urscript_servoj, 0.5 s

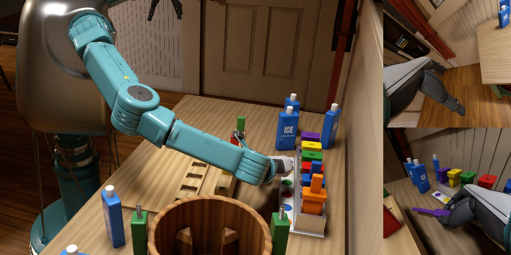R joints 38 74 -40 53 148 -58 -35, 504 -534 39, 8 70 -71, 99 -11 0, 9, tips 16 28 124, 15 61 126, 6 44 66. L joints 107 45 -53 141 84 -115 87, 398 173 304, 0 0 -100, -100 0 0, 96, tips 15 12 123, 21 -106 124, 4 -106 125. Torso joints 194. Base. Camera 67 -1277 628, 26 84 -48, 96 -29 0
servoj([0.6625, 1.2835, -0.6966, 0.9272, 2.5771, -1.0077, -0.6109]) # right
rq_move(231) # right
set_thumb([0.016, 0.028, 0.124]) # right
set_index([0.015, 0.061, 0.126]) # right
set_middle([0.006, 0.044, 0.066]) # right
servoj([1.8656, 0.7928, -0.9173, 2.4681, 1.4696, -2.0089, 1.5191]) # left
rq_move(0) # left
set_thumb([0.015, 0.012, 0.123]) # left
set_index([0.021, -0.106, 0.124]) # left
set_middle([0.004, -0.106, 0.125]) # left
set_torso([0.194])
set_base([0.000, 0.000, 0.0000])

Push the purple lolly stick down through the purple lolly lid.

servoj([0.7219, 1.4637, -0.7192, 1.2433, 2.3668, -0.8089, -0.3299]) # right
rq_move(255) # right
set_thumb([0.016, 0.036, 0.123]) # right
set_index([0.016, 0.054, 0.124]) # right
set_middle([0.006, 0.044, 0.067]) # right
servoj([1.8651, 0.7929, -0.9176, 2.4677, 1.4688, -2.0086, 1.5186]) # left
